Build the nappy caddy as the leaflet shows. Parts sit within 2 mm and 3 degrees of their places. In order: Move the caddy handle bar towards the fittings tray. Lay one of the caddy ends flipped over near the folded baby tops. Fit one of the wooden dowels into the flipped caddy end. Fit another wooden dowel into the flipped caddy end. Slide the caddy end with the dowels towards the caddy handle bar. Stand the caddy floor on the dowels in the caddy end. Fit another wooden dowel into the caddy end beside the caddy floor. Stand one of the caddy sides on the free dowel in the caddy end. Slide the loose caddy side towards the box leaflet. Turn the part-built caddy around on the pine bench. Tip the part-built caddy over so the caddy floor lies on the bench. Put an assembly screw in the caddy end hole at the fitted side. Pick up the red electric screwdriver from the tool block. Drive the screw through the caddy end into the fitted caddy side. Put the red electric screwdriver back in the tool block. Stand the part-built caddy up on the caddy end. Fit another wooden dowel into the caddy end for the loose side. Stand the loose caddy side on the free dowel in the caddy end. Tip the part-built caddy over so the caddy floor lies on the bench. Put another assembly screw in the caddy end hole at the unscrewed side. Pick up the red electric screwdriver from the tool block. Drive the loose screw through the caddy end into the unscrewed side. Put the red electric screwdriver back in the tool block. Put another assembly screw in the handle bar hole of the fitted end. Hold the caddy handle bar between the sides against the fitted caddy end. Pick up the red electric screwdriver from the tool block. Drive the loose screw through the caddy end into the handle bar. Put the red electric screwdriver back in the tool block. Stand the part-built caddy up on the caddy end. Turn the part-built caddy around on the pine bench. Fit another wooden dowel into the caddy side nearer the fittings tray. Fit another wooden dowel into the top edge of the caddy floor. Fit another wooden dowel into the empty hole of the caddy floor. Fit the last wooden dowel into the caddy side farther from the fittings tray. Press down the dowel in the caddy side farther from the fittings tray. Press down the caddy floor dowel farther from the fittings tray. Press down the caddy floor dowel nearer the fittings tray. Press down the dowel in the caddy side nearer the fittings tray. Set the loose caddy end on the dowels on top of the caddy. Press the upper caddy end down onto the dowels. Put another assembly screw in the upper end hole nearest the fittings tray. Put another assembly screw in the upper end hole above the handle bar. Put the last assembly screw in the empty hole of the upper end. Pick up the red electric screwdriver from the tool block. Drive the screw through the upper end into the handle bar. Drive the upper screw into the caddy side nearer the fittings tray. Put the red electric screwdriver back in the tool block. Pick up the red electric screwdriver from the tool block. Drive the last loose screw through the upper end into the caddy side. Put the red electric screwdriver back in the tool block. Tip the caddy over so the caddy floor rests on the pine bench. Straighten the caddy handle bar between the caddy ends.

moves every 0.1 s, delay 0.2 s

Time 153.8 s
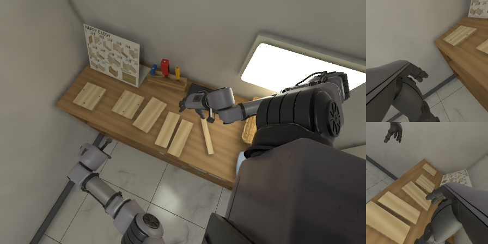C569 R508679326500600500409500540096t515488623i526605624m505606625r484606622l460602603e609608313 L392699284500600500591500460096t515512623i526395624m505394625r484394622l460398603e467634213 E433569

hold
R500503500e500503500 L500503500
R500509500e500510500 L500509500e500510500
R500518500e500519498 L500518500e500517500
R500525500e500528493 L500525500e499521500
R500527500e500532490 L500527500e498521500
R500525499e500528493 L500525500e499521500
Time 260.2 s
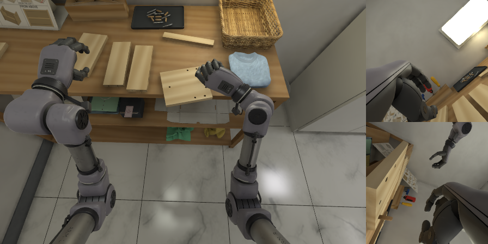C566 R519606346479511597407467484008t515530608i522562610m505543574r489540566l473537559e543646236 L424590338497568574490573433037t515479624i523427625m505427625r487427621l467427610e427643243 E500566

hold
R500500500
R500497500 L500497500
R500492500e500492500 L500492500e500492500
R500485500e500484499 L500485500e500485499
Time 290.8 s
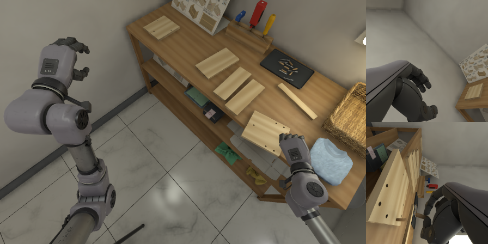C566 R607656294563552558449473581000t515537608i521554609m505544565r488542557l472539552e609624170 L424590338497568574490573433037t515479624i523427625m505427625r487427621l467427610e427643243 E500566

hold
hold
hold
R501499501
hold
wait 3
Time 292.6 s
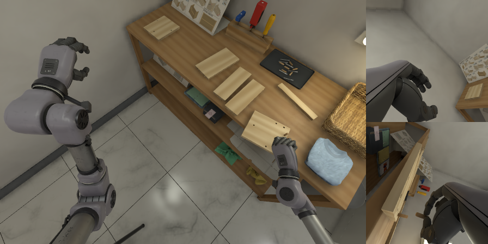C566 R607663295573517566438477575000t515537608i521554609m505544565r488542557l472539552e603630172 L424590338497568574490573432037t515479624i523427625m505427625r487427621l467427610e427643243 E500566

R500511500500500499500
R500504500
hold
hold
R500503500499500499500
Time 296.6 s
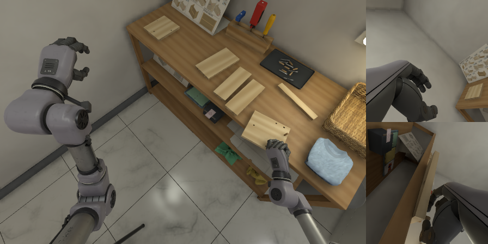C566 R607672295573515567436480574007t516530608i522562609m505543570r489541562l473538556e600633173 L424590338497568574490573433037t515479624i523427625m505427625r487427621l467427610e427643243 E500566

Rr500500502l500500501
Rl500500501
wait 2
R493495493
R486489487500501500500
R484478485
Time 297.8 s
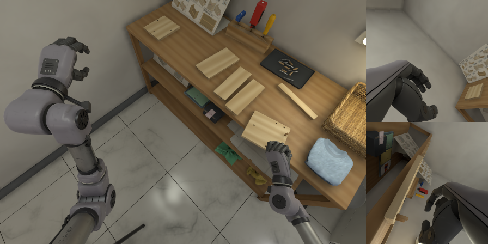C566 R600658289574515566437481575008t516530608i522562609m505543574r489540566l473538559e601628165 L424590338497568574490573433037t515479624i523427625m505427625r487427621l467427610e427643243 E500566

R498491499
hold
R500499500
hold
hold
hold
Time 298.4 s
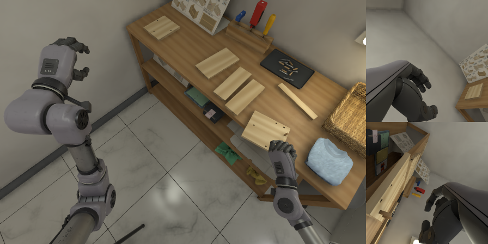C566 R599652287574515566437480575008t516530608i522562609m505543574r489540566l473538559e602626164 L424590338497568574490573433037t515479624i523427625m505427625r487427621l467427610e427643243 E500566

B499495497
B496488492
B493478486
B490469481
B487460476
B484454471
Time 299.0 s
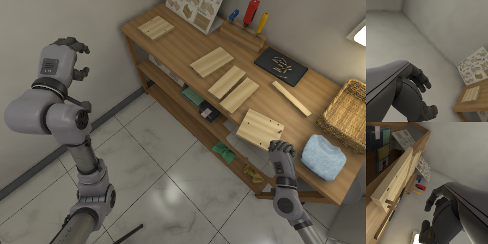C566 R598652288574515566437480575008t516530608i522562609m505543574r489540566l473538559e602627164 L424590338497568574490573433037t515479624i523427625m505427625r487427621l467427610e427643243 E500566

B481447466
B479442463
B478437461
B477434458
B476432457
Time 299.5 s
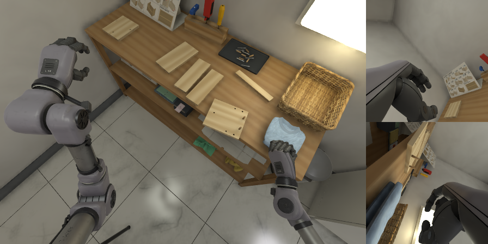C566 R599652288574515566437480575008t516530608i522562609m505543574r489540566l473538559e602626164 L424590338497568574490573432037t515479624i523427625m505427625r487427621l467427610e427643243 E500566

B474431455
B474431456
B475432457
B477434459
B478438461
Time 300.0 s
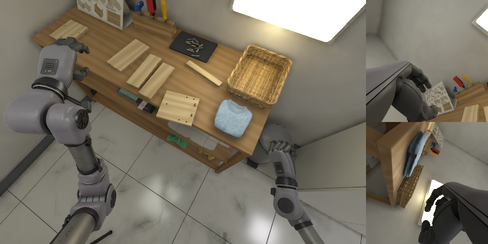C566 R599652287574515566437480575008t516530608i522562609m505543574r489540566l473538559e602626164 L424591338497568573490573432037t515479624i523427625m505427625r487427621l467427610e427643243 E500566

B480444464
B483451468
B486458473
B488466478
B491474483
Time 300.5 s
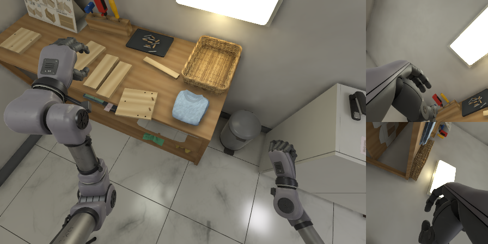C566 R599652287574515566437481575008t516530608i522562609m505543574r489540566l473538559e602626164 L424591338497568574490573432037t515479624i523427625m505427625r487427621l467427610e427643243 E500566

B495483489
B498491495
hold
hold
hold
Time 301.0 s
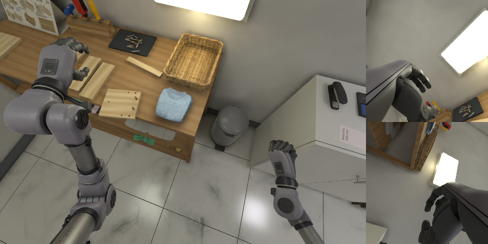C566 R599652288574515566437480575008t516530608i522562609m505543574r489540566l473538559e602626164 L424590338497568574490573433037t515479624i523427625m505427625r487427621l467427610e427643243 E500566

hold
R501500500
hold
hold
R493485508503500507500 L487511498497493497500t500504500i500496500m500496500r500496500l499495500
R486469517506501514500 L474524497494486494500t500507500i501493500m500492500r499492500l498492500
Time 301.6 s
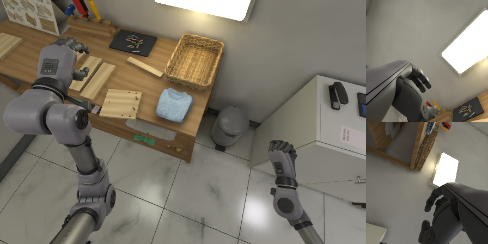C566 R599652287574515566437480575008t516530608i522562609m505543574r489540566l473538559e602627164 L424590338497568574490573433037t515479624i523427625m505427625r487427621l467427610e427643243 E500566

R482454524509501519500 L464535496492479491500t500510500i501490500m500490500r499490500l498490500
R483446526512501522500 L463541496490475489500t500511500i501489500m500489500r499489500l498490500
R490439527514502525500 L467545496489472487500t500511500i501490500m500490500r499490500l498491499
R497440526514503525500 L474545496489472487500
R501445525513503525500 L479545496489473488500
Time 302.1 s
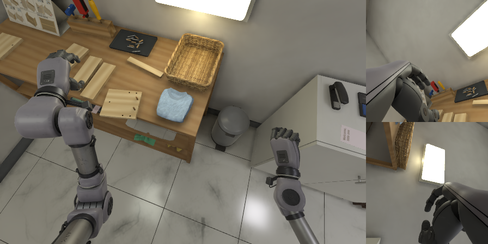C566 R592633298569526568448453571008t516530608i522562609m505543574r489540566l473538559e592638172 L409606336487578562522563425059t515490624i524416625m505416625r486415622l464414610e426646237 E500566

R503450525512502526500 L483545496489472488500
R504458525509502526500 L490545496489472488500
R503464527506501525500 L497545497489472488500
R497470530503498524500 L503546497489472487500
R491475533500494523500 L508545497489472487500
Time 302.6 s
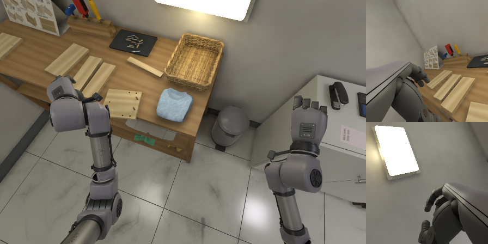C566 R593608311556541572479422560008t516530608i522562609m505543574r489540566l473538559e578649196 L400629333481591537567539438070t515496624i524411625m505411625r485411622l464413610e436646238 E500566

R482478535496490521500 L514545496489473487500
R474479535493487518500 L519545496488473488500
R467479532492484514500 L522542496489475489500
R464480528492482510500 L524537497491478490500
R468483519494484506500 L523530497493483491500
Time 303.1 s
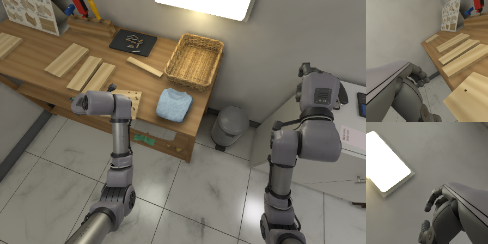C566 R584597328526560576500421562008t516530608i522562609m505543574r489540566l473538559e567648228 L406653330490599511596512473070t515496624i524411625m505411625r485411622l464413610e446642246 E500566

R476487512495488503500 L520522497495487494500
R487495505497493502500 L511510498497493497500
R496499502
hold
hold
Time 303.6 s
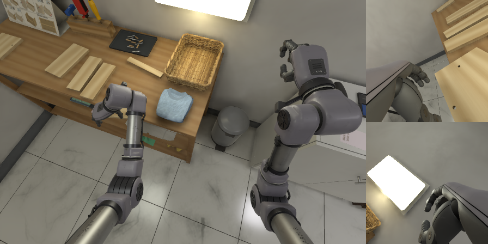C566 R571590336505567574492427567008t516530608i522562609m505543574r489540566l473538559e564643241 L416664328500600500600500496070t515496624i524411625m505411625r485411622l464413610e450639250 E500566

R500500500
hold
hold
L499500501
hold
hold
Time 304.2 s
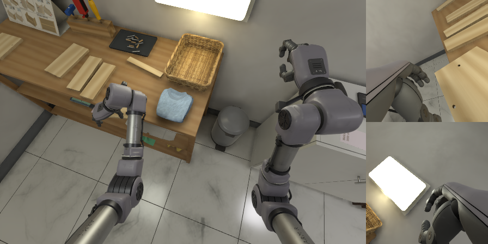C566 R571590336505567574492427567008t516530608i522562609m505543574r489540566l473538559e565643240 L416664329500600500600500496070t515496624i524411625m505411625r485411622l464413610e450639250 E500566

hold
L500512499
L500524500
L501530504
L501526511
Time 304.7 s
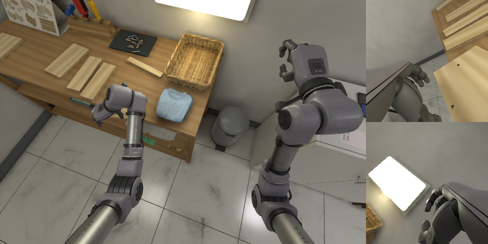C566 R571590336505567574492427567008t516530608i522562609m505543574r489540566l473538559e565643240 L416669329500600500600500496070t515496624i524411625m505411625r485411622l464413610e450640249 E500566

L502516522
L503505532
L504499538
L504496536t501500501
L503487522
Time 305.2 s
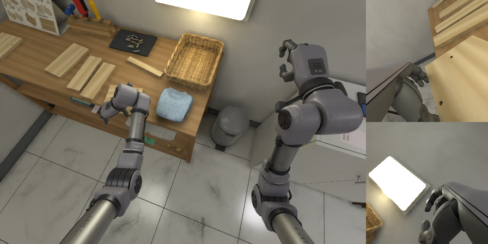C566 R571590336505567574492427567008t516530608i522562609m505543574r489540566l473538559e565643240 L417676340500600500600500496070t514496624i524411625m505411625r485411622l464413610e449633258 E500566

L501477507
L500475497
L499480495
L499489496
hold
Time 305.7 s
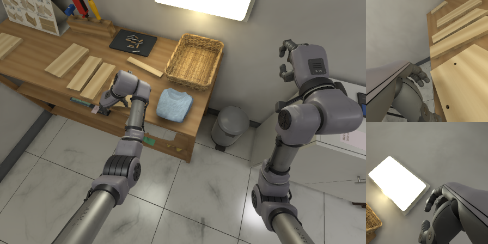C566 R571590336505567574492427567008t516530608i522562609m505543574r489540566l473538559e565643240 L418667345500600500600500496070t515496625i524411625m505411625r485411622l464413610e450629263 E500566

hold
hold
L495497500496506498500
L489495501491512496500
L482494501487517494500
L480494499485521493500
